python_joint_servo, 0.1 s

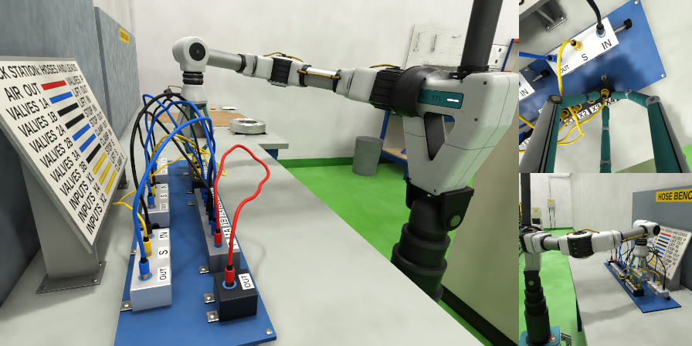R joints 104 57 -92 74 -87 96 -15, 613 -372 94, 0 0 -100, -84 -54 0, 25, tips 0 -19 199, 17 10 199, -16 10 199. Torso joints 279. Base. Camera 682 523 354, -29 -89 -35, -96 29 6
arm.servo_j([1.810, 0.992, -1.599, 1.300, -1.527, 1.682, -0.256])
arm.gripper.move(0.025)
arm.move_thumb(0.000, -0.019, 0.199)
arm.move_index(0.017, 0.010, 0.199)
arm.move_middle(-0.016, 0.010, 0.199)
torso.move(0.279)
base.move(0.000, 0.000, 0.000)

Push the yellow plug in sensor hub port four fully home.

arm.servo_j([1.800, 0.996, -1.604, 1.306, -1.529, 1.662, -0.253])
arm.gripper.move(0.026)
